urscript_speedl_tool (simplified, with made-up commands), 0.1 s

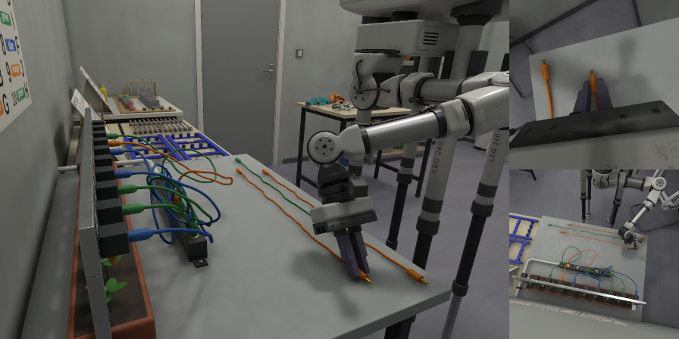R 194 355 491, 24 83 -50, -90 0 -44, 12. Base. Camera 370, 1 33 94, 100 -3 0

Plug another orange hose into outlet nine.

speedl(in_tool([0.040, 0.003, -0.118, 0.00, 0.00, 0.00]), a=5)
rq_move(254)
set_base([0.000, 0.000, 0.00])
